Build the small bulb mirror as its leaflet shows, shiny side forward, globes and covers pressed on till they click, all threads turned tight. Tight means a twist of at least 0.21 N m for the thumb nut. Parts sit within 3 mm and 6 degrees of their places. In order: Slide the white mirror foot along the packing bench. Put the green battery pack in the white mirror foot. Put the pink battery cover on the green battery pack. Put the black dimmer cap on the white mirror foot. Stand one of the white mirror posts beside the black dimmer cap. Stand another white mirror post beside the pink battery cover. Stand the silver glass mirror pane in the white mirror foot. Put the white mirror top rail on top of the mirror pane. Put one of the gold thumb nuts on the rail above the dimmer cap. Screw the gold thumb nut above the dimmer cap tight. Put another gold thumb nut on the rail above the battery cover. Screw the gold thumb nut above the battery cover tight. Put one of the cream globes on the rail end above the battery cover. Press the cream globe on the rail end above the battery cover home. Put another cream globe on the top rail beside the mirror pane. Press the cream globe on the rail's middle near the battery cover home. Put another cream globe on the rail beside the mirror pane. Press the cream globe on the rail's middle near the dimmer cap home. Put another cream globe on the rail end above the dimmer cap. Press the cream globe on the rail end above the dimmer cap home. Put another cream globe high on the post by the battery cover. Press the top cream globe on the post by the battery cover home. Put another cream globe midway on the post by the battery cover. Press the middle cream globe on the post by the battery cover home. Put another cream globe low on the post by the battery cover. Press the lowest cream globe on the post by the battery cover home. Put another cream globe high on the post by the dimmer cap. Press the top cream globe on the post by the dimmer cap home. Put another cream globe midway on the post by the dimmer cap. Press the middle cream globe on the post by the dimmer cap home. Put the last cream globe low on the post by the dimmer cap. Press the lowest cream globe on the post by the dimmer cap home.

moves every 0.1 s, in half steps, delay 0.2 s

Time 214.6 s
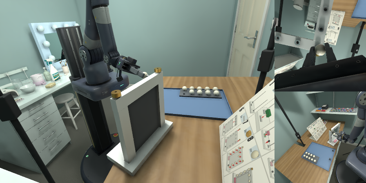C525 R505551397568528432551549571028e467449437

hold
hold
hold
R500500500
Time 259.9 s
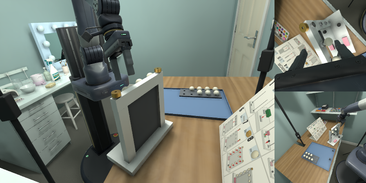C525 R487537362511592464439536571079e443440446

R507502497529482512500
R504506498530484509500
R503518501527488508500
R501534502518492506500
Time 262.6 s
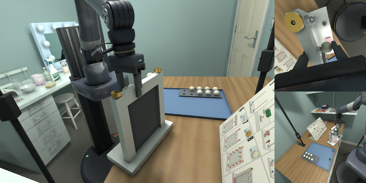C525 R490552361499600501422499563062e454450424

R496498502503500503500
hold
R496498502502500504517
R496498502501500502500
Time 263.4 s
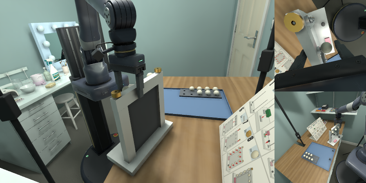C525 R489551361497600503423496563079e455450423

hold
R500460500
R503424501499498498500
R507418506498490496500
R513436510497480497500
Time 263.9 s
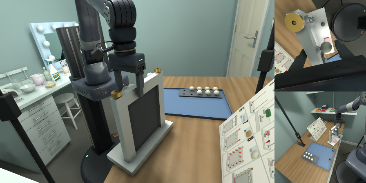C525 R490548361496600503423495563079e454450424

R521452515497472497500
R528466521496466495500
R531476524496462495500
R532482526498462496500
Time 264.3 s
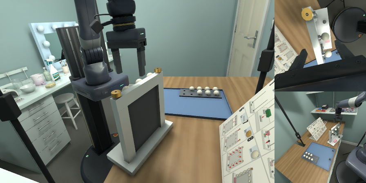C525 R493534363499600500415499552079e452446431

R533486528499464498500
R534490529499464498500
R534494529501462497500
R536496529501462497460
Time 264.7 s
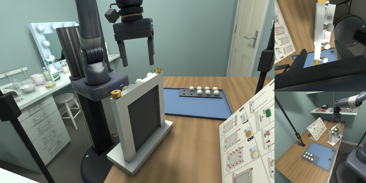C525 R500529368502600498403502526079e452445435

R536498529500462500460
R534500529500462500463
R533502528502464499500
R534502529502464499500
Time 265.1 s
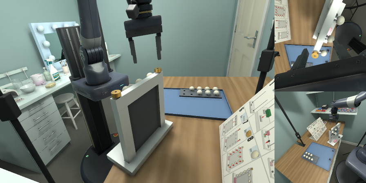C525 R508529375503600499400503497066e454444437

R534504529501462497500
R534506529501464497500
R534508529502464499500
R534508529502462499500
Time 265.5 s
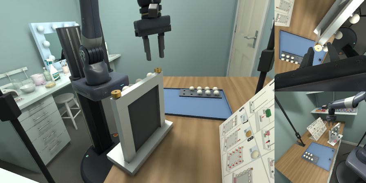C525 R516529381503600501405504469038e457445438

R534508529502462499500
R534508529502462499500
R531510528502464499500
R532510530502464499500
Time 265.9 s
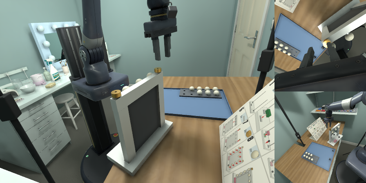C525 R524531388503600503418504443038e461446439

R532510530504464498500
R534512529504462498500
R533514528502462499500
R531514528501462497500
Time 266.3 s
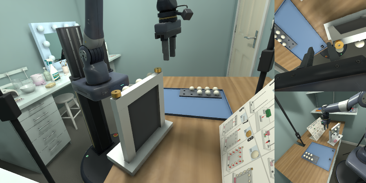C525 R531534394502600506437506423038e465447439

R532514530503464497500
R532514530504464498500
R531516528502462499500
R531518528501462497500
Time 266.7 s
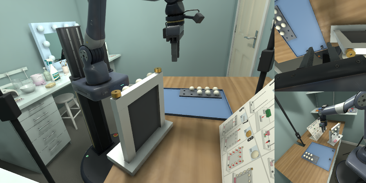C525 R539537401501600508462508408038e470450439

R531518528503464497500
R532518530503464497500
R532518530503462497500
R532520530503462497500
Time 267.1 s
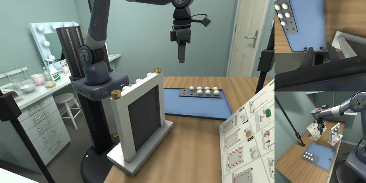C525 R546541407500599510490510401038e476453439

R531520528503464497500
R529520529503464497500
R528522527503464497500
R529524529503462497500
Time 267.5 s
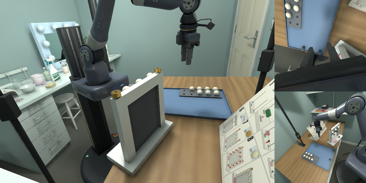C525 R554546414499599512519512403038e483457440

R531524528503462497500
R531522528503464497500
R528524527505464496500
R529528529504462494500
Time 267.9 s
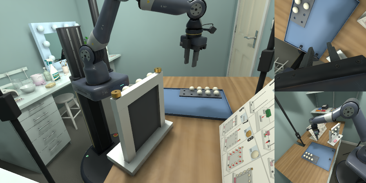C525 R561551420497599514546514412038e489461441

R528528527504464494500
R529528529504464494500
R527530528502464495500
R526530526503464497500
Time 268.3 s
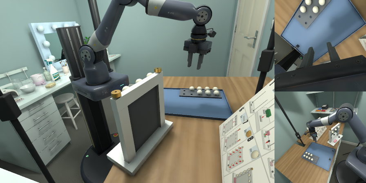C525 R568558427496599516569515429038e496467442

R527532528505462496500
R526534526504464494500
R524534527504464494500
R524534527506464493500
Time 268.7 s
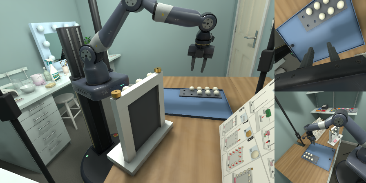C525 R574565433493598518587514452038e502474444

R523538525506462493500
R521540526504464494500
R521540526504464494500
R520540522506464493500
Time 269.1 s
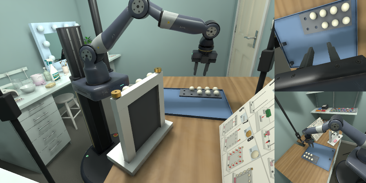C525 R580573439492598520597512479038e508482445

R517544521506464493500
R515548522506464493500
R514550523506464493500
R509546518504466494500
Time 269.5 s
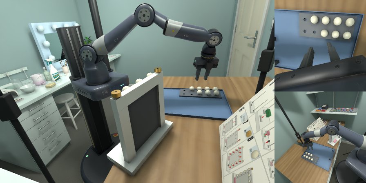C525 R585583444491597521599508507038e514492447

R504526509502480495500
hold
R498498501
hold
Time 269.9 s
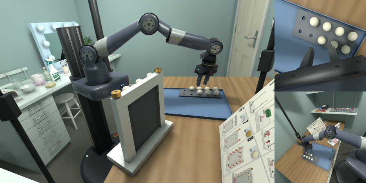C525 R588593448490597522595503530038e517500448

R498502501500498500500
R500520504504486498500
R502536510505476496500
R501530508503480497500
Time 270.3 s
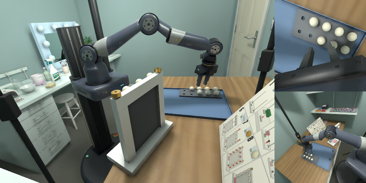C525 R588593448490597522595503530038e517500448

hold
R498498501
hold
hold
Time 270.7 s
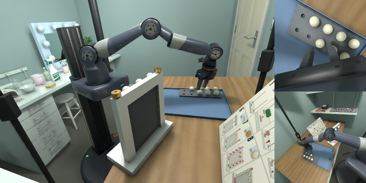C525 R588599449488597523591501542038e519506448

hold
hold
hold
R496496500
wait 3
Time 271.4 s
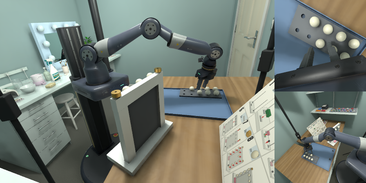C525 R588598449488597523591501542038e519505449

R495520504502498499500
R493540509
R492546512
R493536509
R493522505
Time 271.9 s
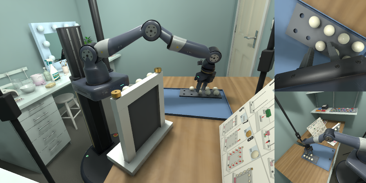C525 R587604451488596524590500543038e520508449

hold
hold
R498498501500500500462
hold
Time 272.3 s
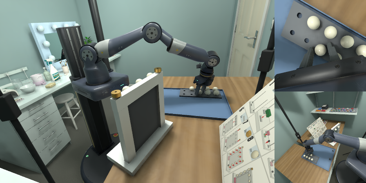C525 R587609452488596524590500543038e520510449

hold
hold
hold
hold
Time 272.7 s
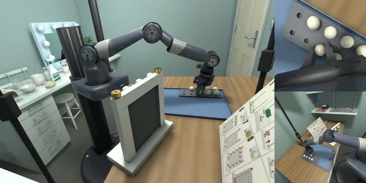C525 R587609452488596524590500543028e520510449

R497468499
R496438500
R490428497497500499500
R479440491493500499500
R454452478483498496500
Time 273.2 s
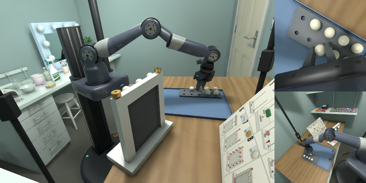C525 R587600452489597524590500543028e519505449

R425462466475496493500
R412466458472492490500
R410466455471490486500
R410464455472488484500
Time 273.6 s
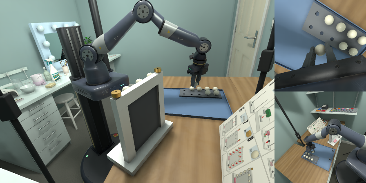C525 R575591446493599510590502544028e512486451

R412462454475486482500
R412462454477484481500
R415464455478484479500
R414464453482484477500
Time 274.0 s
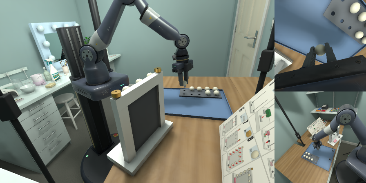C525 R556583435507599490585499553028e496465452

R413462451484486476500
R415462451485490474500
R417462452487492473500
R417462450488494475500
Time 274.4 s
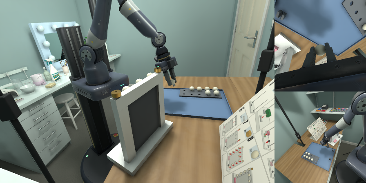C525 R538575425526594479578492563028e478451451

R419462449489496474500
R420462446490500471500
R422462446490504471500
R422460441490508471500
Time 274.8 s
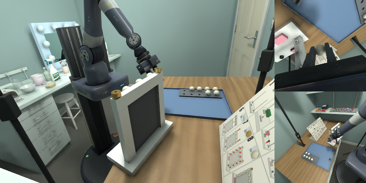C525 R520567414546584473572482567028e460443449

R420460438490510471500
R420464436490514471500
R421464435490516471500
R424466430490516471500
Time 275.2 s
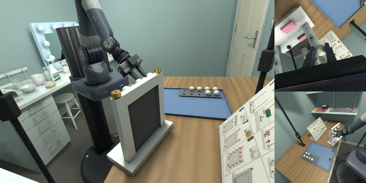C525 R503559402562571465570470564028e446440448

R427470428490516471500
R429472423490514471500
R432474420490510470500
R440478417490504470500
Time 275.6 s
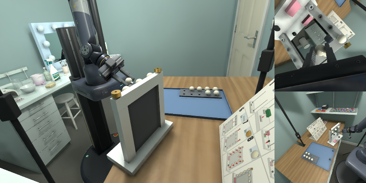C525 R487552386571553453569458558028e439440442

R446484412486498471500
R457494412486494476500
R469502413487494484500
R486510428489496494500
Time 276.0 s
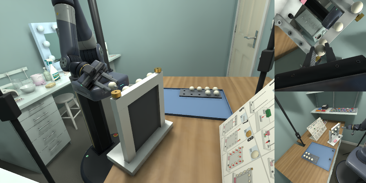C525 R474548367580532449560449562028e430446425

R497512445493498499500
R502508469496500500500
R502504488
hold
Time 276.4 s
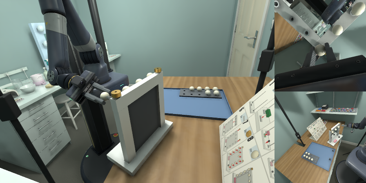C525 R472550353583524450555450567028e426455411

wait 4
R503500501
hold
hold
hold
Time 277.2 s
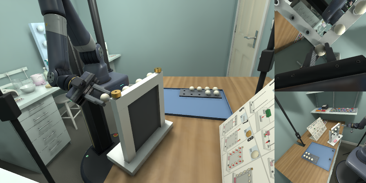C525 R472550352583524450555450567028e426456409

R510498492
R521498483
R520500485
R511500491
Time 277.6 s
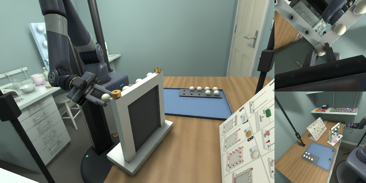C525 R474550351583524450555450567028e427456409

R505498496
hold
hold
hold
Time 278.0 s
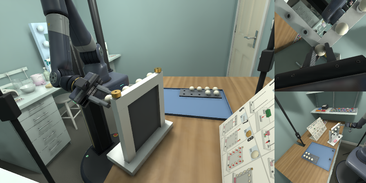C525 R476550349583524450555450567028e429457408

R502500499500500500508
R505500496
hold
hold
hold
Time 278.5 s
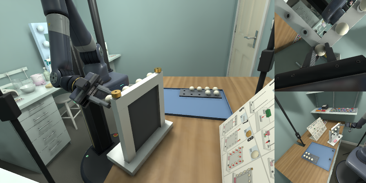C525 R477550348583524450555450567028e429457408

hold
R500498500500500500516
hold
hold
R501500502
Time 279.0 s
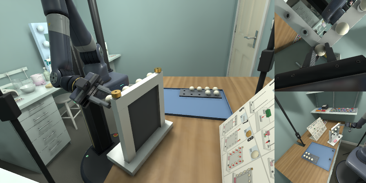C525 R477550348583524450555450567032e429457408

hold
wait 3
R485494511
R457488526503502501500
R445486534507508506500
